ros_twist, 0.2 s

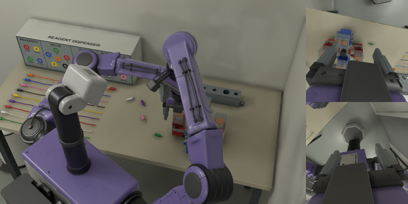R 333 -131 560, 0 0 -100, 0 -100 0, 94. L 510 3 252, 0 0 -100, -45 89 0, 94. Base. Camera -290 -631 1414, 50 48 -72, 68 -74 -2

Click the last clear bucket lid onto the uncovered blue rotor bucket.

finished: true
